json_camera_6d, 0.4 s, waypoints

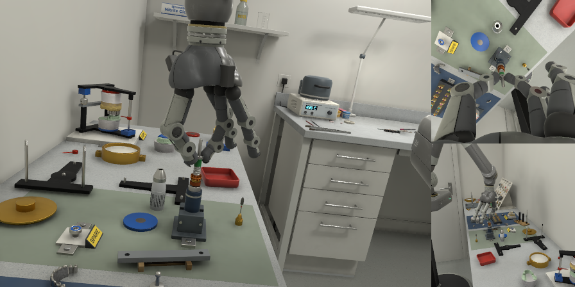R -27 14 593, -7 95 31, 79 -14 60, 8, tips 0 -19 175, 30 94 176, 0 13 177, -30 99 175. Camera 1181, 13 -96 -26
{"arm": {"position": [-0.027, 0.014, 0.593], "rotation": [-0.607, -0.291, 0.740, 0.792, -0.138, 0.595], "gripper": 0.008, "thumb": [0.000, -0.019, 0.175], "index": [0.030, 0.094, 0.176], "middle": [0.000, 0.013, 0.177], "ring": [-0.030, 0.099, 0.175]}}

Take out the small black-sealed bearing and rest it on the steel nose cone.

{"arm": {"position": [-0.024, 0.003, 0.590], "rotation": [-0.607, -0.291, 0.740, 0.792, -0.138, 0.595], "gripper": 0.000, "thumb": [0.000, 0.009, 0.160], "index": [0.030, 0.094, 0.176], "middle": [0.000, -0.027, 0.152], "ring": [-0.030, 0.098, 0.175]}}
